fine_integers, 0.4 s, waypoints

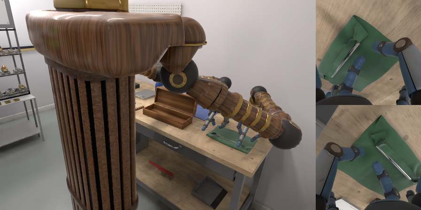R 700 -294 64, 0 0 -100, -8 100 0, 30, tips 0 -25 179, 146 0 157, 0 25 179, -145 0 158. L 686 -93 72, 0 1 -100, 6 100 1, 30, tips 0 25 179, 146 0 157, 0 -25 179, -143 0 160. Base. Camera -436 -684 724, 64 66 -40, 73 -69 3
70027,-29373,6443,1186,-31377,-24,3010,0,-2498,17861,14620,-4,15722,15,2472,17864,-14523,-7,15804,68637,-9274,7167,1010,31380,85,2981,0,2477,17878,14621,-1,15743,9,-2464,17926,-14330,3,16005,0,0,0

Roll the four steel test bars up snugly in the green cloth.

81393,-28829,5103,1177,-31394,-7,3026,0,-2539,17856,14567,-5,15776,-14,2570,17902,-14558,-8,15773,79768,-7665,5207,2127,31345,110,2964,0,2531,17868,14537,-1,15803,8,-2441,17927,-14590,3,15751,-1,3,-4
